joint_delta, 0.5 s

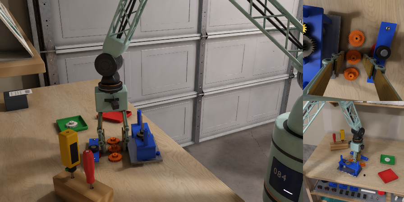R joints 37 44 111 0 25 -111, 605 -438 884, 0 0 -100, 96 -29 0, 66. Torso joints 167. Camera 932 542 1482, -42 -83 -37, -89 45 0

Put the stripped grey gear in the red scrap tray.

R500457493500550500500
